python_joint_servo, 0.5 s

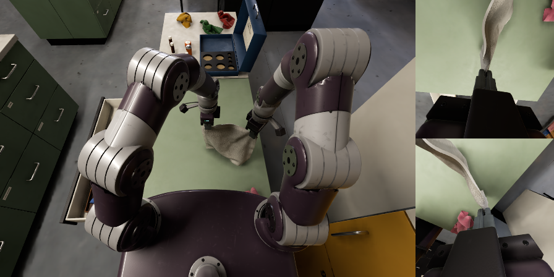R joints 0 28 12 117 -1 23 -47, 404 -189 368, 1 0 -100, 74 -67 1, 4. L joints -26 31 25 86 0 37 -68, 446 -2 369, 1 -1 -100, -100 6 -1, 5. Torso joints 837. Base. Head 0 60. Camera 9 -1 1023, 50 0 -87, 0 -100 0
right.servo_j([-0.003, 0.481, 0.217, 2.036, -0.009, 0.399, -0.828])
right.gripper.move(0.004)
left.servo_j([-0.457, 0.536, 0.434, 1.509, 0.007, 0.646, -1.180])
left.gripper.move(0.005)
torso.move(0.837)
base.move(0.000, 0.000, 0.000)
head.move(0.000, 1.049)

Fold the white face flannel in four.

right.servo_j([-0.094, 0.439, 0.154, 1.985, -0.008, 0.557, -1.064])
right.gripper.move(0.002)
left.servo_j([-0.362, 0.397, 0.426, 1.611, 0.007, 0.698, -1.225])
left.gripper.move(0.000)
